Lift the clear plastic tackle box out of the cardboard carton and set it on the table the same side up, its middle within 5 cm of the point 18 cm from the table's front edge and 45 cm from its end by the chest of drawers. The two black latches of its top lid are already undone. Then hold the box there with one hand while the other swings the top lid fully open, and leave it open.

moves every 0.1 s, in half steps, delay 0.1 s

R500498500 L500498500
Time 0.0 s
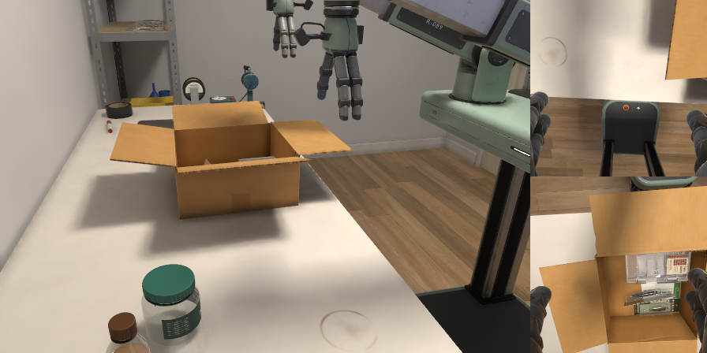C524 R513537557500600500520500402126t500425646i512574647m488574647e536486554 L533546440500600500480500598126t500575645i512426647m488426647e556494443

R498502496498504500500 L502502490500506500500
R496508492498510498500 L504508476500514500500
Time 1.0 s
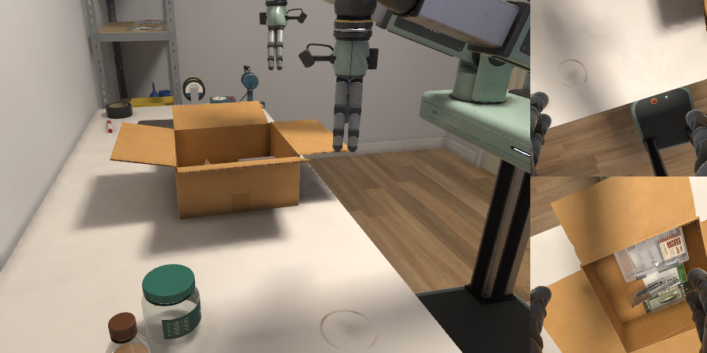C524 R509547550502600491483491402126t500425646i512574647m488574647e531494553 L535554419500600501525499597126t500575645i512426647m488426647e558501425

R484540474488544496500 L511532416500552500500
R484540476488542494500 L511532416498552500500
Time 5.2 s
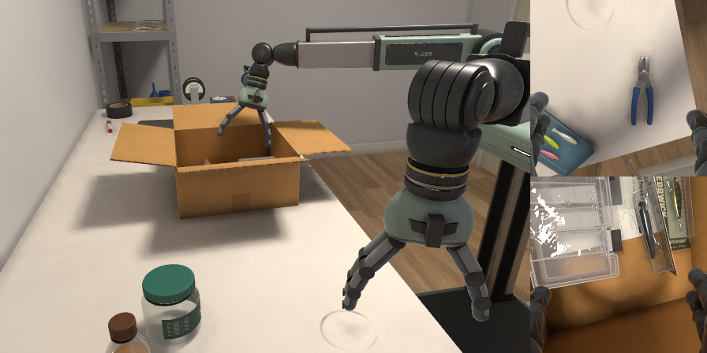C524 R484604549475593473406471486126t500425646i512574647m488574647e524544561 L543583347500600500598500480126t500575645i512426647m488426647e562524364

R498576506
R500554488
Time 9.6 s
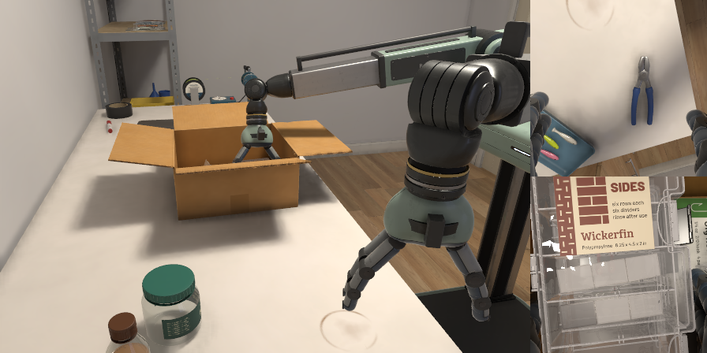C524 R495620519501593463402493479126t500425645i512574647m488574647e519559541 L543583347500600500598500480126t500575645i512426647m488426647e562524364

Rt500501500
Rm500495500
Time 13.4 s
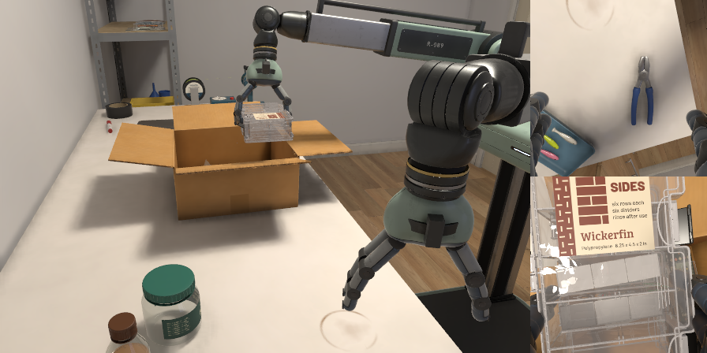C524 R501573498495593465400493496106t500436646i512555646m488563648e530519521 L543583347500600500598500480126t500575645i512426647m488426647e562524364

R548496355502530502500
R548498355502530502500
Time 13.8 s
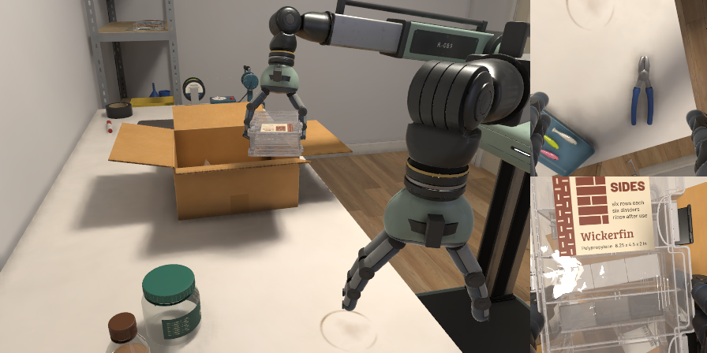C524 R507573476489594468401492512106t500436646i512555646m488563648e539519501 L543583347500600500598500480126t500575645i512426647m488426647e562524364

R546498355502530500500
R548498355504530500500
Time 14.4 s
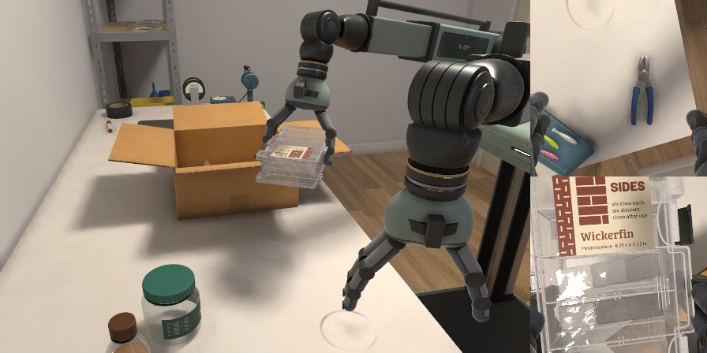C524 R519574438480595475408491538106t500436646i512555646m488563648e551519468 L543583347500600500598500480126t500575645i512426647m488426647e562524364

R542532363502524500500
R538558373502520500500
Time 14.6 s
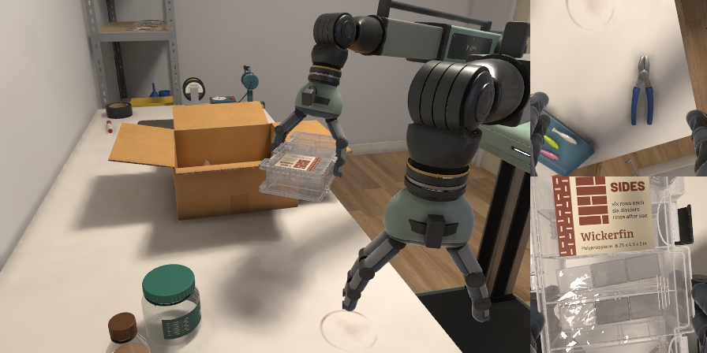C524 R521575430479595477410491543106t500436646i512555646m488563648e554520457 L543583347500600500598500480126t500575645i512426647m488426647e562524364

R530588394500514500500
R525608414t500524503i500476501m500485503
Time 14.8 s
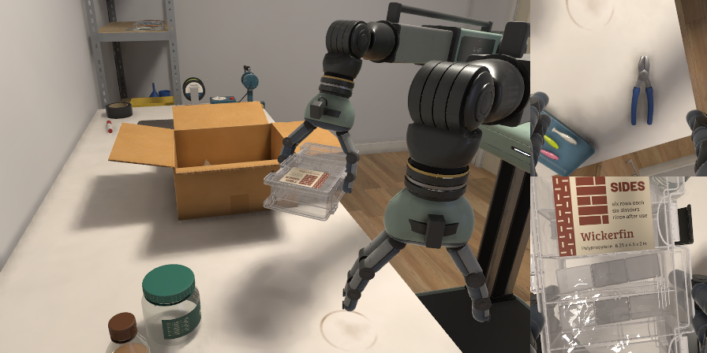C524 R524580420478595479413490548106t500436646i512555646m488563648e556525448 L543583347500600500598500480126t500575645i512426647m488426647e562524364

R519624428
R517630436
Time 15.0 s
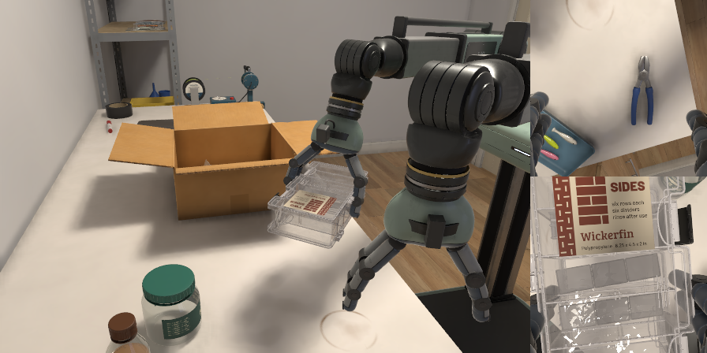C524 R526588413477595480414490550106t500436646i512555646m488563648e557533443 L543583347500600500598500480126t500575645i512426647m488426647e562524364

R515634440
R513630444
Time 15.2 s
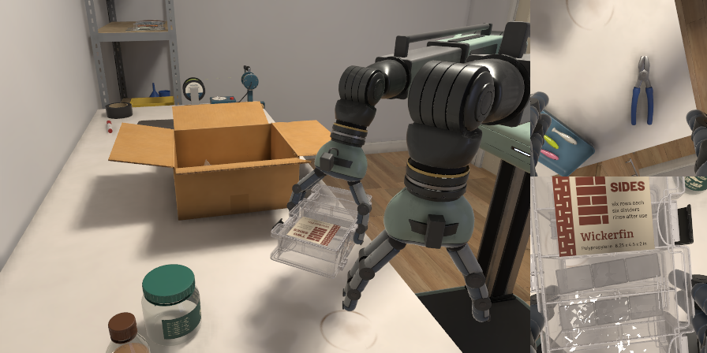C524 R527602407477595480414490550106t500436646i512555646m488563648e558542438 L543583347500600500598500480126t500575645i512426647m488426647e562524364

R511612454
R509586464
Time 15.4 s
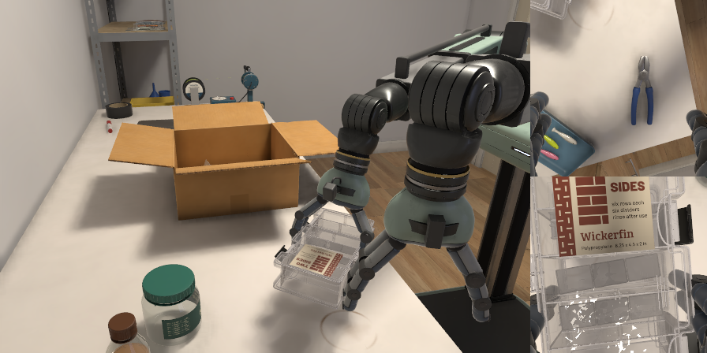C524 R528610403477595480414490550106t500436646i512555646m488563648e558551434 L543583347500600500598500480126t500575645i512426647m488426647e562524364

R508552478 L500496502
hold
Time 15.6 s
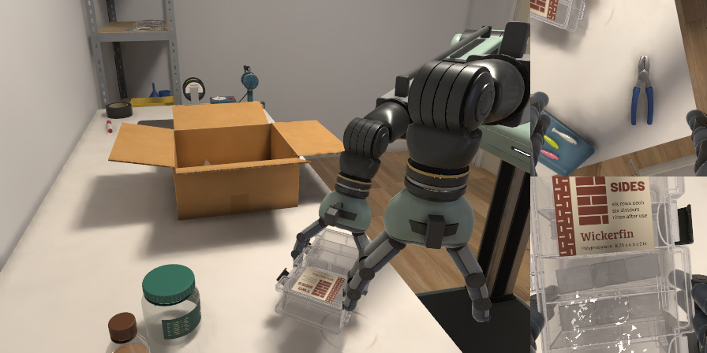C524 R528616400477595479414490550106t500436646i512555646m488563648e559556432 L543583347500600500598500480126t500575645i512426647m488426647e562524364

hold
hold
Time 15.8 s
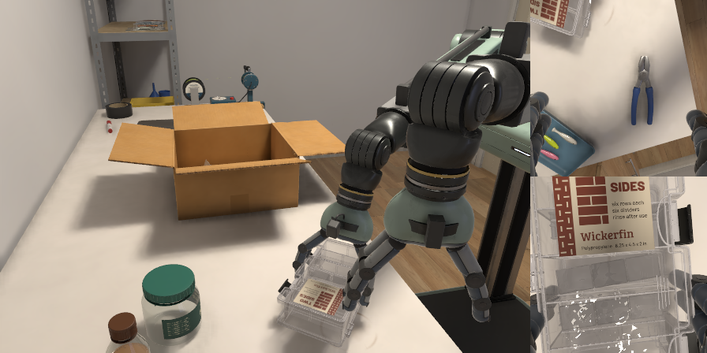C524 R529619400477595479414490550106t500436646i512555646m488563648e559557431 L543583347500600500598500480126t500575645i512426647m488426647e562524364

hold
R500504502500502500500
R500510502
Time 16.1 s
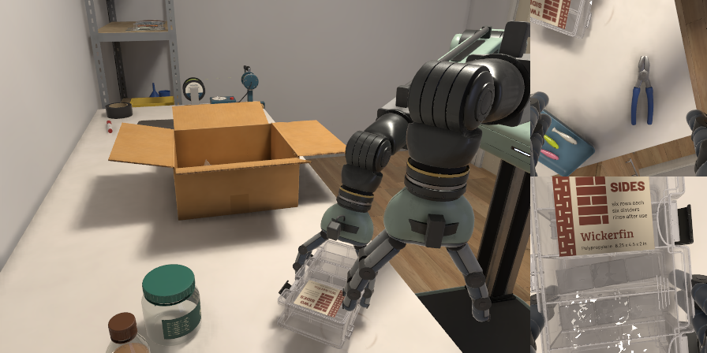C524 R529619399477595479414490550106t500436646i512555646m488563648e559557431 L543583347500600500598500480126t500575645i512426647m488426647e562524364

R500520500498504502500
R502524500
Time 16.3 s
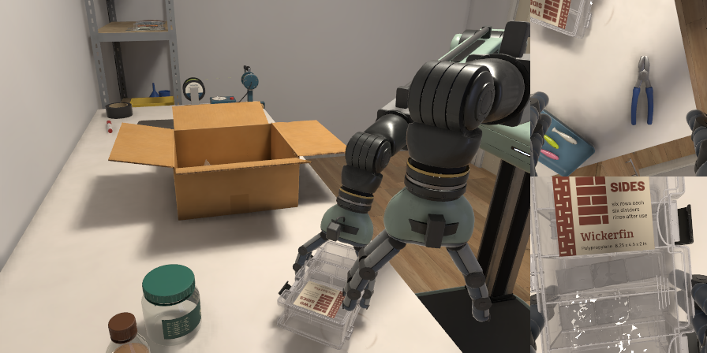C524 R529620399477595479414490551106t500436646i512555646m488563648e559558431 L543583347500600500598500480126t500575645i512426647m488426647e562524364

R502524500
R502522500498502502500
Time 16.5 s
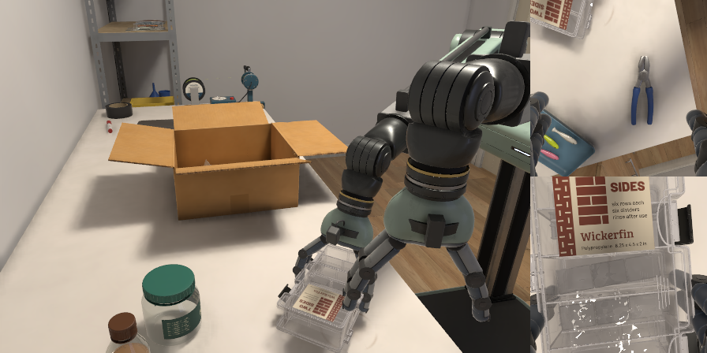C524 R529622399476595479415490551106t500436646i512555646m488563648e559560431 L543583347500600500598500480126t500575645i512426647m488426647e562524364

hold
hold
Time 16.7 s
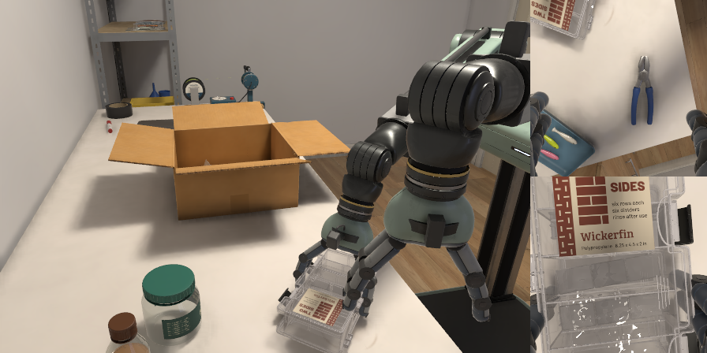C524 R529624399476595479415490552106t500436646i512555646m488563648e560562431 L543583347500600500598500480126t500575645i512426647m488426647e562524364

hold
hold
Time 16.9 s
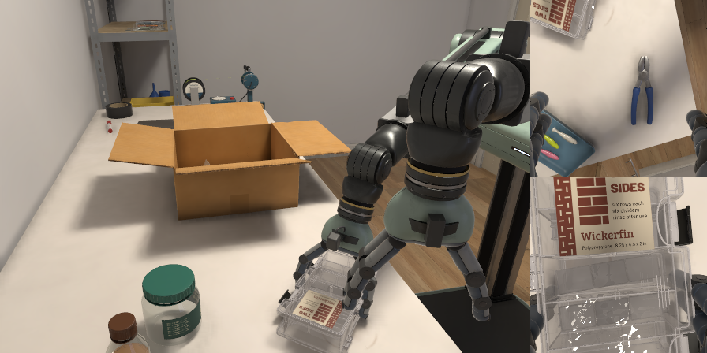C524 R529624399476595478415490552106t500436646i512555646m488563648e559562431 L543583347500600500598500480126t500575645i512426647m488426647e562524364

Rt500512502i500488501m500493502
R500498500t500500501i500500501m500500501
Rt500498500i500502500m500502500
Rt500497500i500503500m500503500
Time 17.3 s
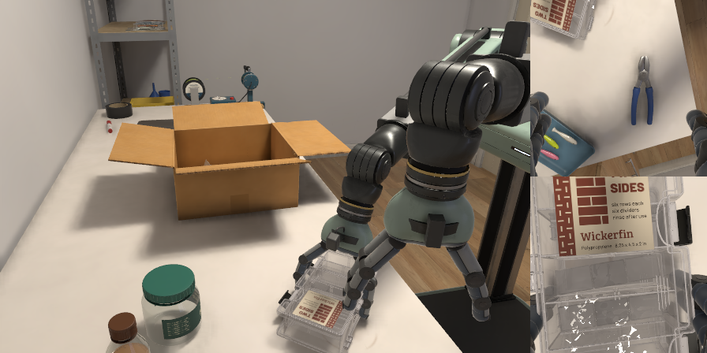C524 R529624399476595478415490552113t500432646i512558646m488567647e559562431 L543583347500600500598500480126t500575645i512426647m488426647e562524364

Rt500493500i500514500m500505500
Rt500493500i500518500m500506500
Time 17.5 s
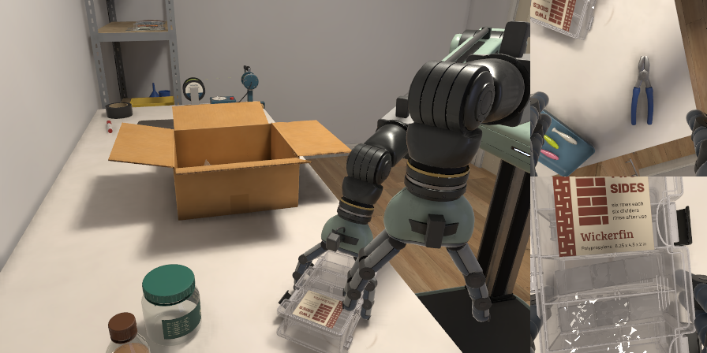C524 R529624399476595478415490552116t500431646i512560646m488568647e560562431 L543583347500600500598500480126t500575645i512426647m488426647e562524364

Rt500494500m500506500
R500498502i500504500m500504500
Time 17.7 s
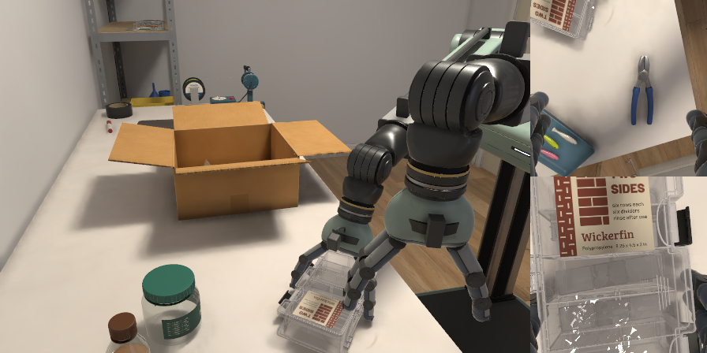C524 R529624399476595478415490552126t500424645i512574646m488574647e560562431 L543583347500600500598500480126t500575645i512426647m488426647e562524364

R500496504m500502500
R500490506496500502500t500502500m500499500
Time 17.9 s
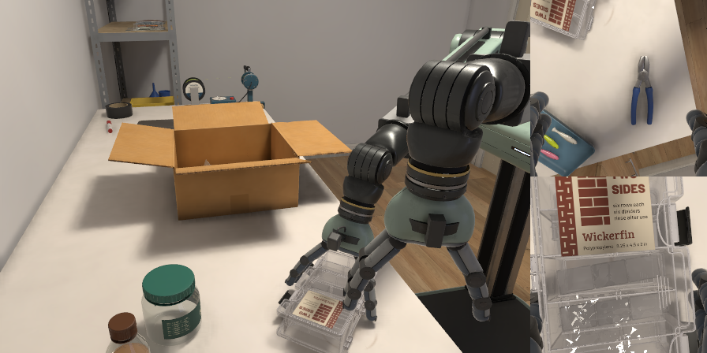C524 R529624399476595478415490552126t500421645i512575646m488578646e560561431 L543583347500600500598500480126t500575645i512426647m488426647e562524364

R504468512488498506500i500499500
R508448520478496510500t500503501m500497501 L498498504
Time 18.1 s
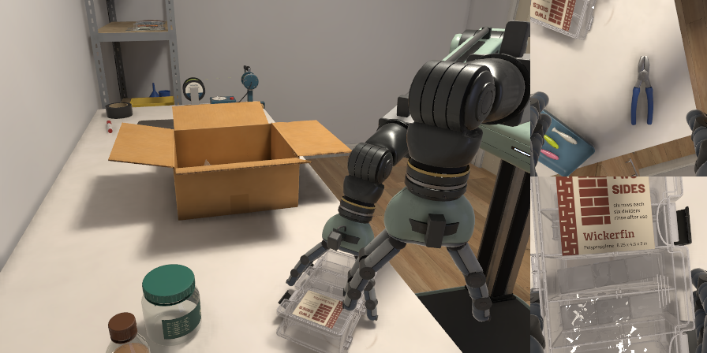C524 R529623399475594478415490552126t500423645i512574647m488577646e560561433 L543583347500600500598500480126t500575645i512426647m488426647e562524364

R517444534470494516500m500498500 L492502518500502500500
R523456546462492521500 L483510538500506498500
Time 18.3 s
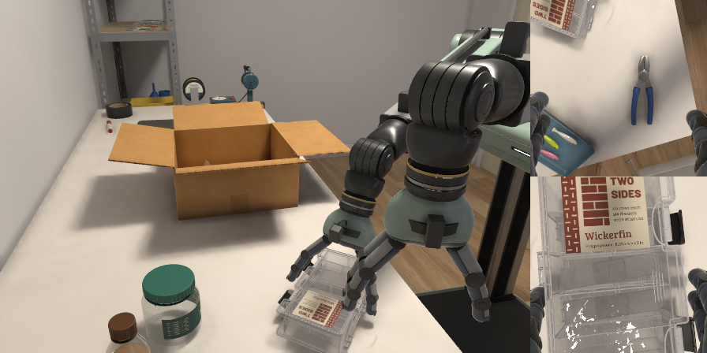C524 R530618401472591470415491551126t500424645i512574647m488575647e563558439 L543583347500600500598500480126t500575645i512426647m488426647e562524364

R527476554458490523500 L467520569500510496500
R529492558456490523500 L452528597498514494500
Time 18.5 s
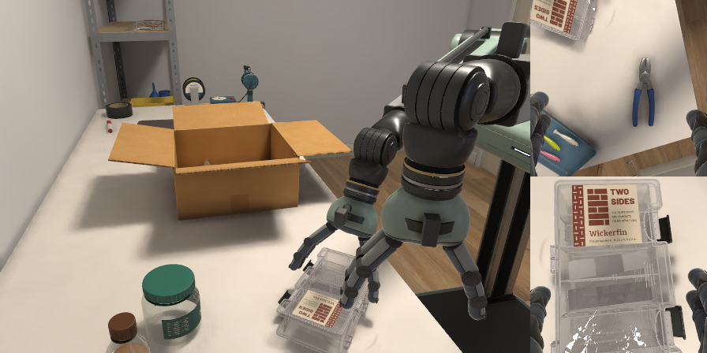C524 R532616404469587462414491551126t500425646i512574647m488574647e568559448 L542584350501600500598499479126t500575645i512426647m488426647e560525368

R529500560456490523500 L444534615498516492500
R531504560456490523500 L438538625496518492500
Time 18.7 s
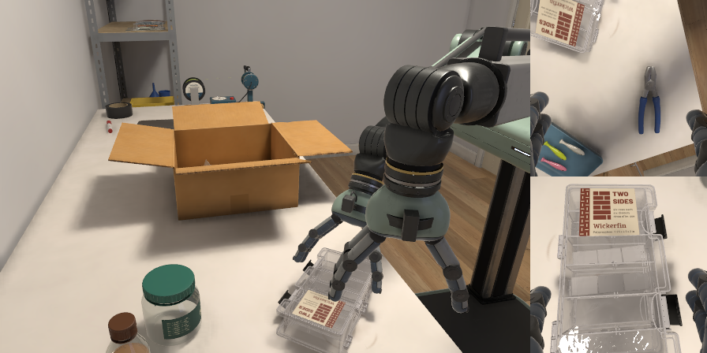C524 R534615408465580451413492549126t500425646i512574647m488574646e573562458 L538586357502600499597498475126t500575645i512426647m488426647e555527375

R531504560456490523500 L438540629498518492500
R529504558456492523500 L438540629498518492500
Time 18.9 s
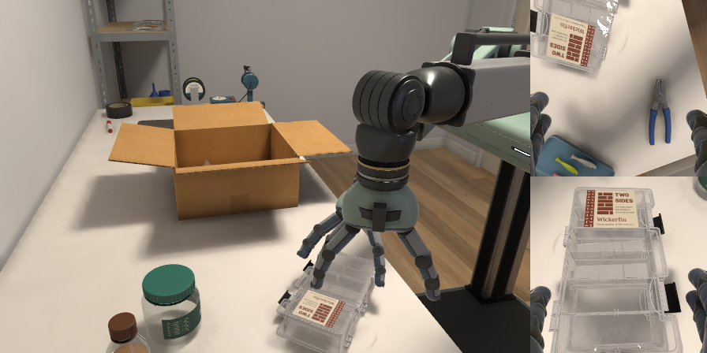C524 R536616412462571441412492547126t500425646i512574647m488574646e577566467 L533589367505600498595495470126t500575645i512426647m488426647e550530384

R523508550460494521500 L444536617498516492500
R519514542464494519500 L450532605498514494500
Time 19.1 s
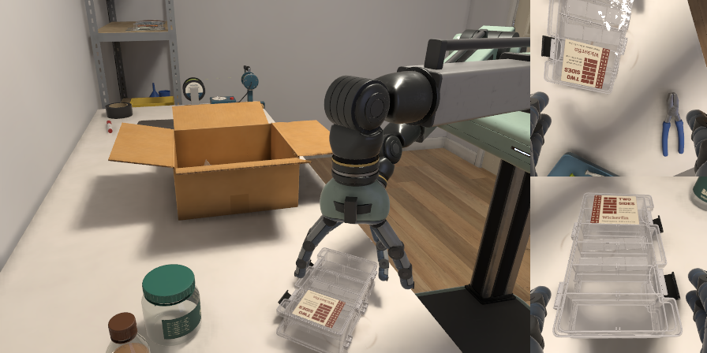C524 R539616416460562432411493546126t500425646i512574647m488574646e581571475 L528593377507600497594493466126t500575645i512426647m488426647e545533393

R515520532468496517500 L454528597498514494500
R510532518470496516500 L450530601498514494500
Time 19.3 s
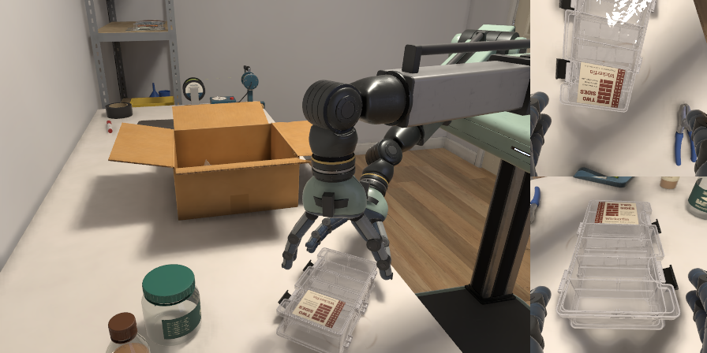C524 R540617419459553426411493545126t500425646i512574647m488574646e583576480 L525595385508600496592491462126t500575645i512426647m488426647e541535400

R506540504472496516500 L448532607498516494500
R498538492480498512500 L452530599498514494500
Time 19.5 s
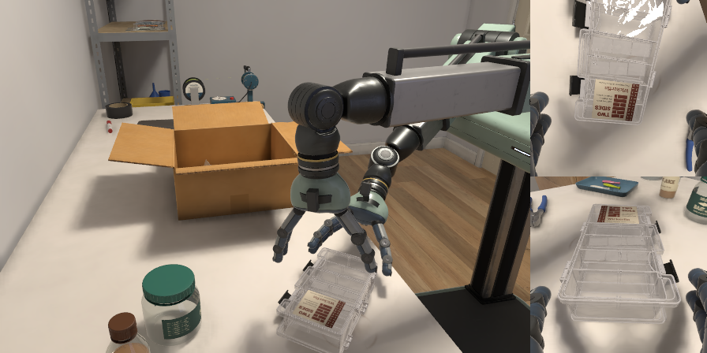C524 R541619420458545422411493544126t500425646i512574647m488574646e584582483 L521598393510599495590489459126t500575645i512426647m488426647e537538407

R492528486 L461524581498512496500
R492514486494500504500 L475514550
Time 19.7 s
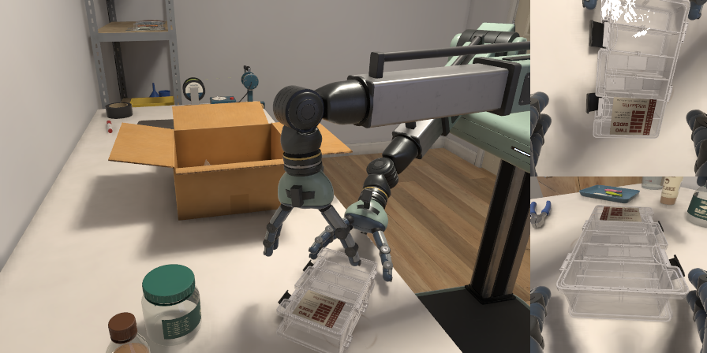C524 R541623419456539419411492544126t500425646i512574647m488574646e584587483 L516601402512599494588487455126t500575645i512426647m488426647e533540414

hold
hold
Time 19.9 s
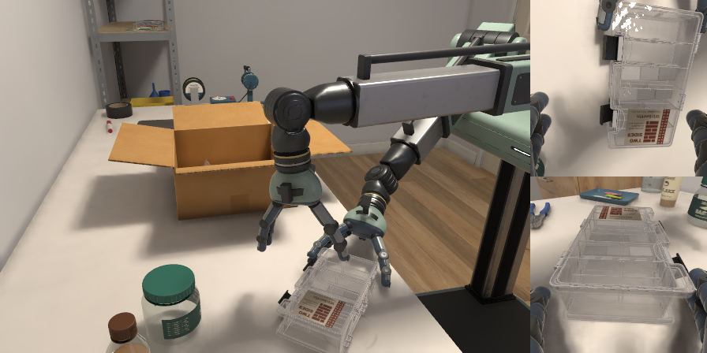C524 R540624418456538418411492544126t500425646i512574646m488574646e583588482 L515602405512599493587486454126t500575645i512426647m488426647e531540416

L500500504
hold
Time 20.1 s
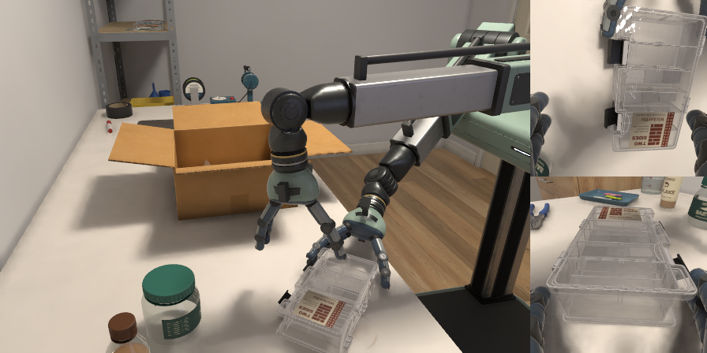C524 R540624418456537418411492544126t500425646i512574646m488574646e583588482 L515602405512599493587486453126t500575645i512426647m488426647e531541417

hold
Rt500501498i500506497m500498499 L500498500
Rt500499499i500518491m500492502
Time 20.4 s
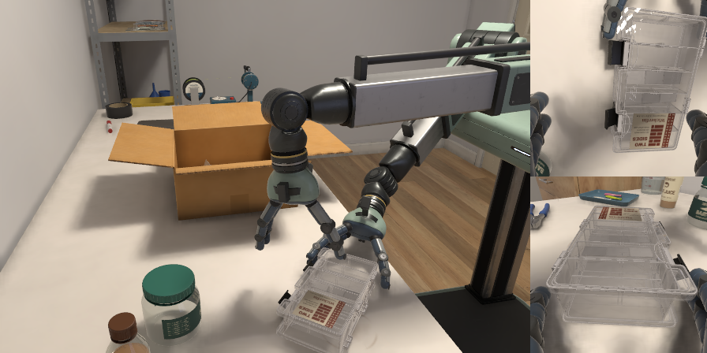C524 R540624418456537418411492544126t500425646i512575646m488574646e583588482 L515602405512599493587486453126t500575645i512426647m488426647e531541417

Rt500518506i500517491m500481505
Rt500524507i500515491m500481504
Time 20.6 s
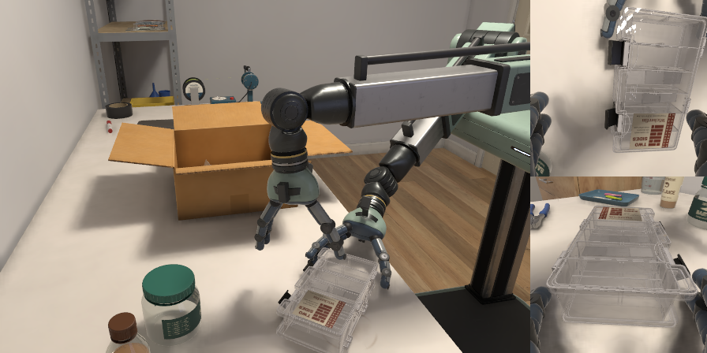C524 R540624418456537418411492544126t500425645i512585642m488570647e583588482 L515602405512599493587486453126t500575645i512426647m488426647e531541417

Rt500521506i500505496m500481503
Rt500514503i500502499m500481502
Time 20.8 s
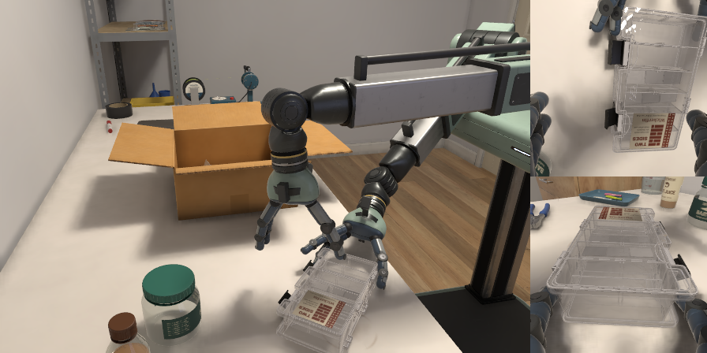C524 R540624418456537418411492544115t500443651i512593636m488557650e583588482 L515602405512599493587486453126t500575645i512426647m488426647e531541416

Rt500512501m500481501
Ri500499501
Rt500512501
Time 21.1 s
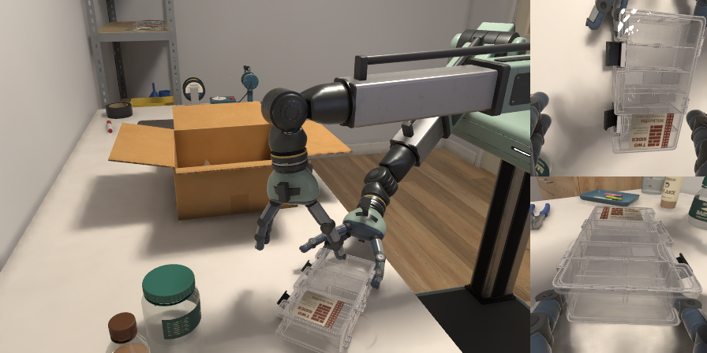C524 R540624418456537418411492544113t500444651i512592637m488556650e583588482 L515602405512599493587486453126t500575645i512426647m488426647e531541416

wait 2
Lt500513493i500503500m500503500
Lt500519488i500515504m500515504
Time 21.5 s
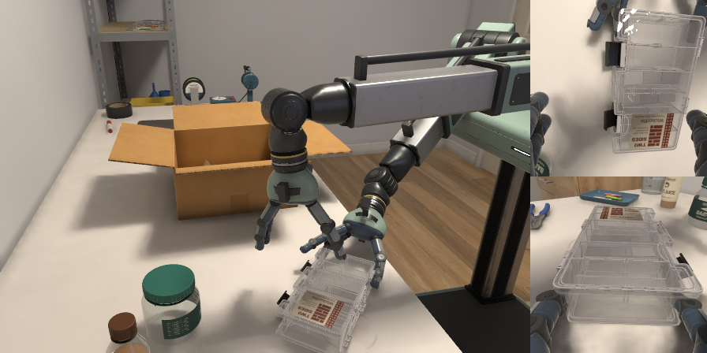C524 R540624418456537418411492544113t500444651i512592637m488556650e583588482 L515602405512599493587486453126t500581643i512428647m488428647e531541416

Lt500519488i500519505m500519505
Lt500511492i500519504m500519504
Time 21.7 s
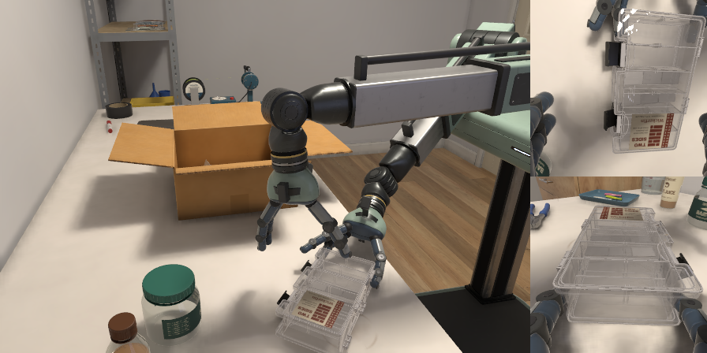C524 R540624418456537418411492544113t500444651i512592637m488556650e583588482 L515602405512599493587486453126t500591636i512437649m488437649e531541416

Li500519503m500519503
Li500519502m500519502
